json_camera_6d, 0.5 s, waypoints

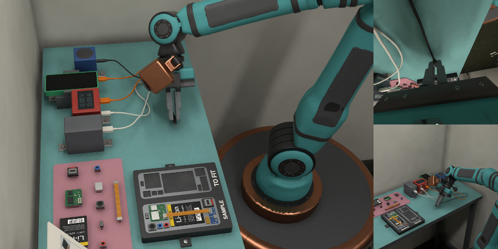R -33 -25 1378, 6 97 22, 98 -9 16, 7. Camera 1806, 5 -71 -70
{"arm": {"position": [-0.033, -0.025, 1.378], "rotation": [-0.175, -0.202, 0.964, 0.983, -0.094, 0.158], "gripper": 0.007}}

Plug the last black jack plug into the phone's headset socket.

{"arm": {"position": [-0.068, -0.074, 1.360], "rotation": [0.272, -0.162, 0.949, 0.934, 0.280, -0.220], "gripper": 0.000}}
